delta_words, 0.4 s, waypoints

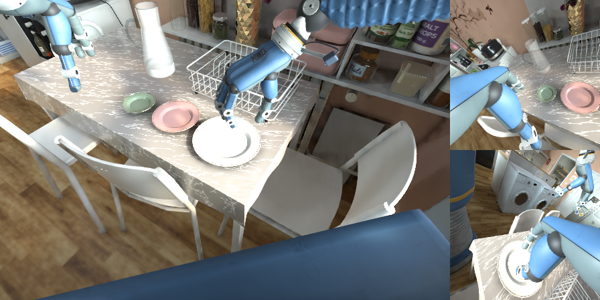R 65 465 522, -2 100 -2, -99 -2 -17, 57, tips 26 33 198, 37 116 199, 7 116 199, -22 117 194. L -405 329 590, 0 100 0, 22 0 -98, 154, tips 26 17 196, 37 -167 198, 7 -168 200, -22 -169 194. Camera 621, 0 76 65, 100 0 0

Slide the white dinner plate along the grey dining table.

R left 36 down 32 near 23 ccw 20 open 1t500500500i500500500m500500500r500500500 L right 0 tipaway 0
